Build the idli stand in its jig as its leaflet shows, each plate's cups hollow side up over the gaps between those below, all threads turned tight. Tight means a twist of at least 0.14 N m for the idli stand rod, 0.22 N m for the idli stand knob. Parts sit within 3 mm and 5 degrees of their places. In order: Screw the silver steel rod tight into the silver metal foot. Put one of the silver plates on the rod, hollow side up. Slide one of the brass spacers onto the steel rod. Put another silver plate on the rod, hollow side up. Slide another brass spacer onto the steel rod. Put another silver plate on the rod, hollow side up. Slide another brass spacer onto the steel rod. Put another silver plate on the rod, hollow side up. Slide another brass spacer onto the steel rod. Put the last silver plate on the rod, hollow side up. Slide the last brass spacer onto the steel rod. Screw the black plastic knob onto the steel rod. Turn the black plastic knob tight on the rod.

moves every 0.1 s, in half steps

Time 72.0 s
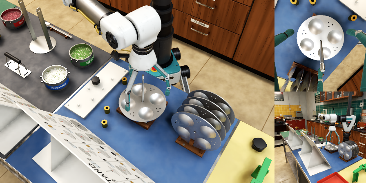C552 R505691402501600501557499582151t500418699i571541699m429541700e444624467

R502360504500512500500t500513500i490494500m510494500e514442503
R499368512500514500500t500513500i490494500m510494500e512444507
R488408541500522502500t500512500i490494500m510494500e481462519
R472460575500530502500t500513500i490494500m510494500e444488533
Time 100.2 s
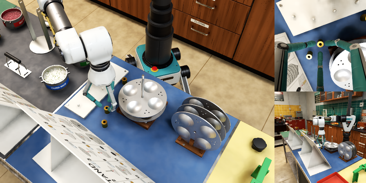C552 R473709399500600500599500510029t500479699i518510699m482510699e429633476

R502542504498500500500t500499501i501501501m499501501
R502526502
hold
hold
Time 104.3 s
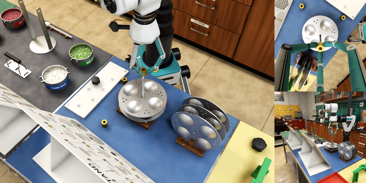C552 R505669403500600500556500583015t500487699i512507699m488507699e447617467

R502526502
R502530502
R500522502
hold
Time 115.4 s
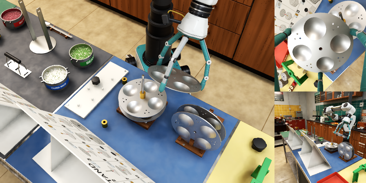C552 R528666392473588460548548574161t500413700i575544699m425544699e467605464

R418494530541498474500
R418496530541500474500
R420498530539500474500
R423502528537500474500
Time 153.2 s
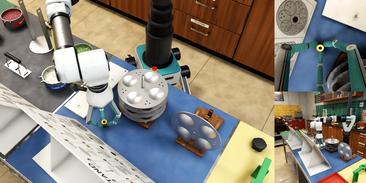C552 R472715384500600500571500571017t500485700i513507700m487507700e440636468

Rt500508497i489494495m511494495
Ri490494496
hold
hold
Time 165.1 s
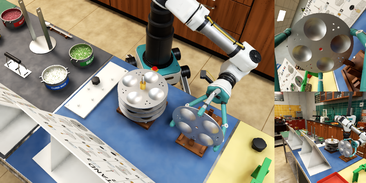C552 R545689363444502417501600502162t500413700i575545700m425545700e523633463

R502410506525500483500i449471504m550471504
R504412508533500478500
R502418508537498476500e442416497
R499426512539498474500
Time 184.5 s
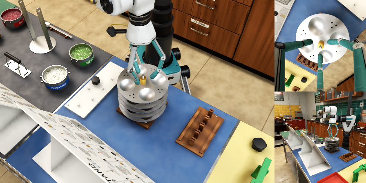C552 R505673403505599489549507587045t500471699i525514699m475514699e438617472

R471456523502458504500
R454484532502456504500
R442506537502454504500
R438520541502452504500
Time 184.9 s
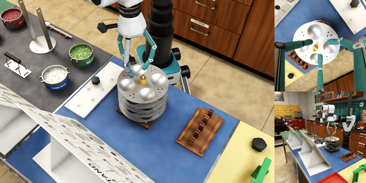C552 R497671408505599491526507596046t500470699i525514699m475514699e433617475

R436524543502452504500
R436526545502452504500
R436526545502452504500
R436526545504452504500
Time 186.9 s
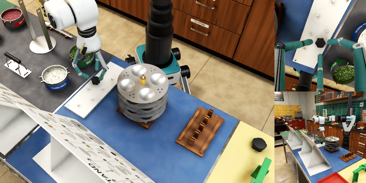C552 R460704431500600500423500564046t500470699i525514699m475514699e406633501

hold
hold
R502516502500502500500t500502500i499500500m502499500
R502536502t500504499i495497499m506497499
R502548502t500501500i499500500m501500500
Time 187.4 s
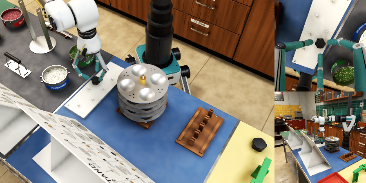C552 R460706431500600500423500564043t500472699i524514699m476514699e406634501

R502546502
R502530502t500499501i502501501
R502514502m499500500
hold
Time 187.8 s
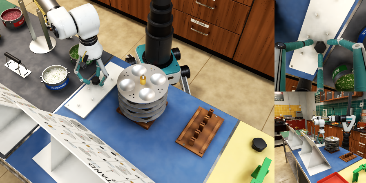C552 R460713431500600500424500565043t500472700i524514699m476514699e406635501

Rt500503500i498499500m502499500
Rt500509500i493496500m507496500
Rt500502500i498499500m502499500
Rt500505498i494496498m506496498
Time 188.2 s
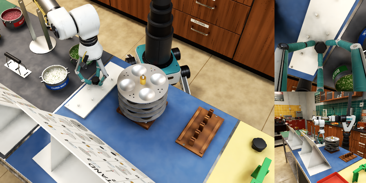C552 R460713431500600500424500565033t500478700i520512700m479512700e406635501

Rt500506497i492495497m509495497
Rt500507498i491495497m509494497
Rt500506499i491495498m511494497
Rt500507498i490494497m512493496
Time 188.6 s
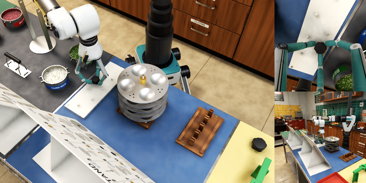C552 R460713431500600500424500564030t500480698i518511699m480512699e406635501

Rt500508498i489493497m513492496
Rt500509497i488493496m515491495
Rt500510498i487492496m516490495
hold
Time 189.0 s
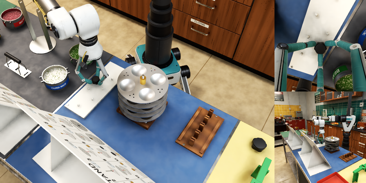C552 R460713431500600500424500564029t500480698i517510699m481512699e406635501

R500494502
R500474502500492500500
R502448502500482500500
R502416502500470500500
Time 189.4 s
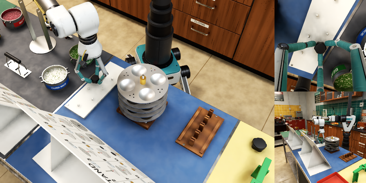C552 R460710431500600500421500562029t500480699i518510699m481511699e406634501

R502394504500462500500
R504382502500458500500
R506380500500454500500t500510497i486493495m515491495
R512386497500454502500
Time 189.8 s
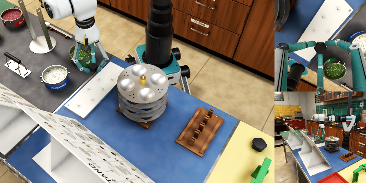C552 R460693431500600500409500542029t500480699i518510699m481511699e406631501

R520396493500454502500
R531408487502454502500e528466467
R539418480502454500500e534464462
R547430474500452500500
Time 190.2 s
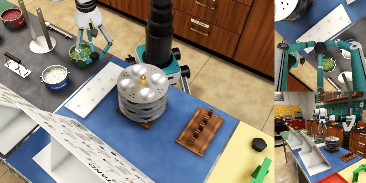C552 R464677428500600500401500517029t500480699i517511699m481511699e410626496

R553440471500452500500
R562450465500452500500
R568458463500454500500
R572464459500454500500
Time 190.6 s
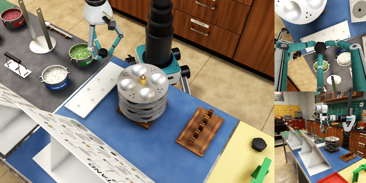C552 R473669423500600500401500490029t500480699i517511699m481511699e418621487

R576468458498454500500
R578470456498452500500
R578472456498452500500
R578472456498452500500e572476451
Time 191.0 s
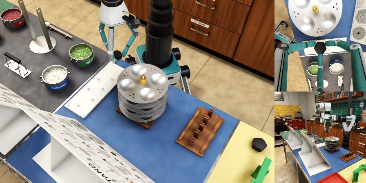C552 R484665416500600500406500467029t500480699i517511699m481511699e429617478

R578472456498454500500e576474454
R578470456498454500500e578474458
R576470458498454500500
R568474463498460500500
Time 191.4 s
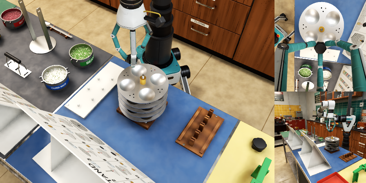C552 R498660407500600500420500440029t500480699i517511699m481511699e442613471

R553478471498466500500
R535484484
hold
hold
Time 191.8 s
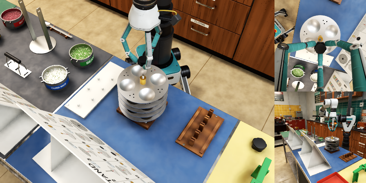C552 R505657403500600500429500429029t500480699i517511699m481511699e450611468

R502496502500498500500
hold
hold
hold
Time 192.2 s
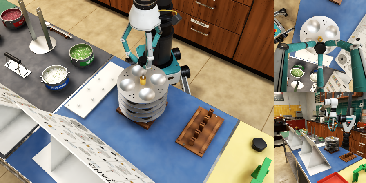C552 R505657403500600500430500428029t500480699i517511699m481511699e450611468

R502520504
R504542504
R504558504
R502556504
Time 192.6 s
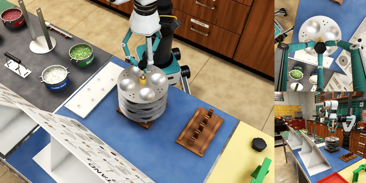C552 R506663403500600500430500428029t500480699i517511699m481511699e449613467

R502544504
R502534504
R502524504i488492496
R502518504
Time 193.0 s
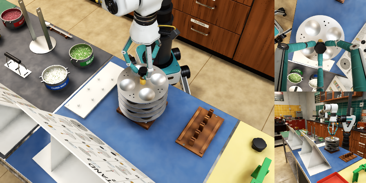C552 R506670403500600500430500428029t500480699i517511699m481511699e447617467

hold
hold
R502500502
hold
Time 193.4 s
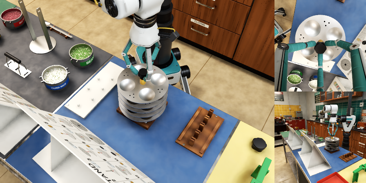C552 R506671403500600500430500428029t500480699i518510699m481511699e447617467

hold
hold
R502498504t500512496i485491494m519489493
R502500504500508500500i484490494
R502500502500544500500m520488492
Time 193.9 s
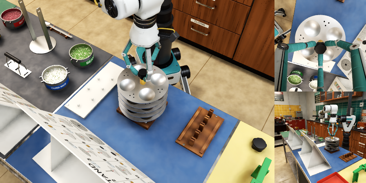C552 R506672403500600500428500430028t500481698i517510698m481512699e447618467

R502500502500584500500
R502500502500614502500
R500500500500630502500i482493495m519487493e502496500
R500500500500634500500
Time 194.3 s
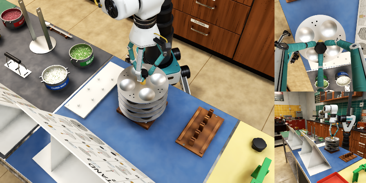C552 R505672403500600500401500486028t500481698i518509699m481512699e447617467

R500500502500636500500
R500500502500636500500
R500500502500638500500
R500500502500638500500
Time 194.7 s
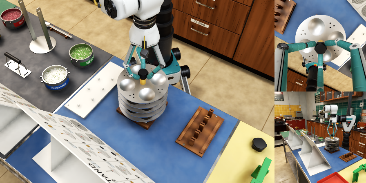C552 R505672403500600500419500559028t500481698i518510699m481512699e447617468

R498500504500638500500i481493494
R498500504500636500500
R498500504500636502500
R500500504500636502500e500492504
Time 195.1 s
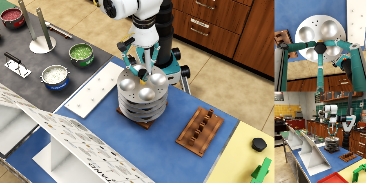C552 R505672403500600500483500599028t500481698i518510699m481511699e446617468

R500500506500638500500
R500500506500638500500
R500500506500636500500
R502500504500636500500i482495494
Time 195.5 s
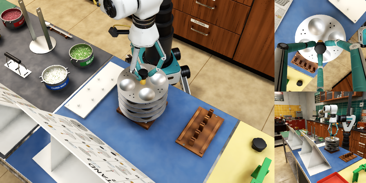C552 R505672403500600500557500582028t500480698i517510699m481511699e446615468

R502500506500636500500e500494502
R502500506500638500500
R502500506500638500500
R502500504500636500500
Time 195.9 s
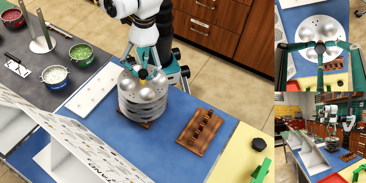C552 R505672403500600500598500518028t500480698i516511698m481511699e446614469

R504500504500630500500
R502500504500594500500
hold
hold
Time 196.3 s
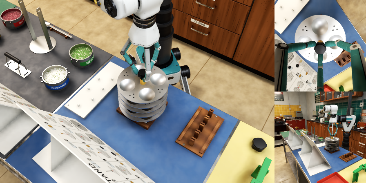C552 R505672403500600500596500471028t500480698i516511698m481511699e446614469

R502500502500506500500t499511497i484493495
Rt499511497
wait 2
Rt500506499i492497498m510494497
Rt500501500i499500500m500500501
Rt500499500i501501500m499500500
Rt500498500i501501500m499501500
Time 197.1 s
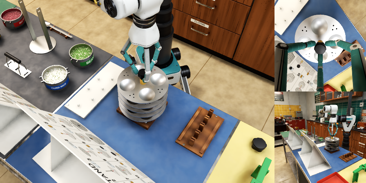C552 R505672403500600500595500468032t500479699i518511699m479512700e446614469

Rt500498500i501501500m499501500
Ri501501500m499501500
R500496504
Rt500499500i502501500
R502496504500476500500t500498500i503501500
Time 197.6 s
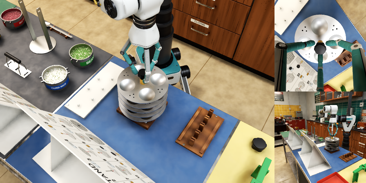C552 R505672403500600500595500468035t500477699i519512699m478513700e446614469

R502496502500434500500t500497501i503501501m499500500
R502496502500396500500
R502496502500372500500e502504498
R502498502500362500500
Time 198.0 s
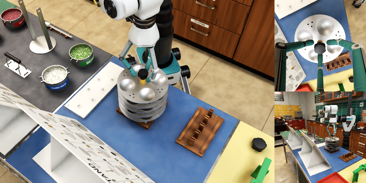C552 R505672403500600500599500515040t500474700i523514700m477513700e446614469

R502498502500360500500
R502496502500360500500
R502496502500360500500
R502496502498358500500
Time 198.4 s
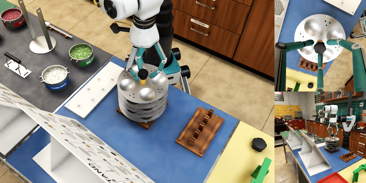C552 R505672403500600500559500581040t500474700i523514700m477513700e446615468

R502498502498358500500e500502500
R502498502500358500500
R502496502500360500500
R502498504500360500500
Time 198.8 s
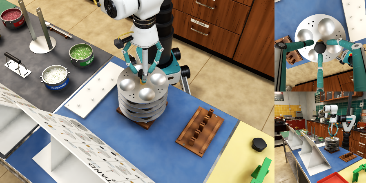C552 R505672403500600500492500600040t500474700i523514700m477513700e446615468

R502498504500358500500
R502496504500358500500
R502496504500358500500
R502498502500360500500
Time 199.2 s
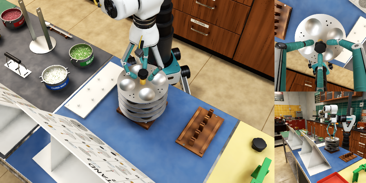C552 R505672403500600500417500556040t500474700i523514700m477513700e446617468

R502498502500360500500
R502496502500358500500e500502500
R502496504500358500500
R502496504500358500500
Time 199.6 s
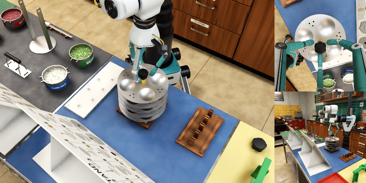C552 R505672403500600500402500479040t500474700i523514700m477513700e446617468

R502498504500360500500
R500498502500360500500
R500496502500360500500
R500496502500358500500
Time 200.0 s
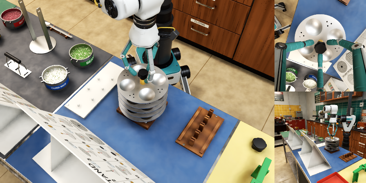C552 R505672403500600500447500415040t500474700i523514700m477513700e446618467

R502496504500358500500e500504498
R502498504500382500500
R502496502500426500500
hold
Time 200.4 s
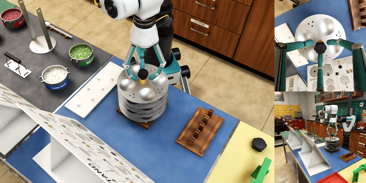C552 R505672403500600500512500401040t500474700i523514700m477513700e446618467

R502496504500488500500
R502498504t500506500i495497500m505497500
Rt500511500i490494500m510494500
Rt500504499i495496499m506497499
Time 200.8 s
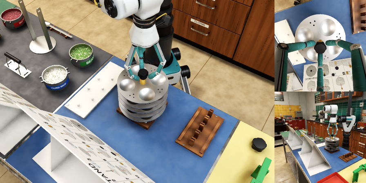C552 R505672403500600500517500401031t500479700i519511700m481511700e446618467

Rt500508497i489493496m512493496
Rt500514494i482489492m519489492
Rt500515495i481489492m519489492
R502496504500524500500i481490493
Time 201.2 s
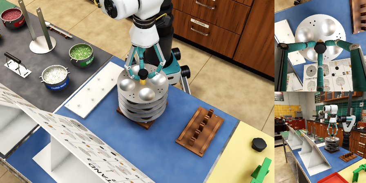C552 R505672403500600500517500401029t500480699i518510699m482510699e446618467

R502496502500566500500m519490493
R502496502500606500500i481491493
R502496502500628500500m518488493
R502496504500638500500e498494504
